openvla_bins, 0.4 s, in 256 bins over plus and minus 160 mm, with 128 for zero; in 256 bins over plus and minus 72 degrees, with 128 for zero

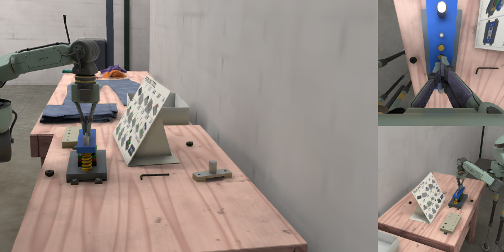R -325 11 1337, -4 97 25, 98 -2 21, 0. Base. Camera 497, 4 -97 -25

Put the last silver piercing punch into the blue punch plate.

128 138 131 128 128 128 1 128 128 128
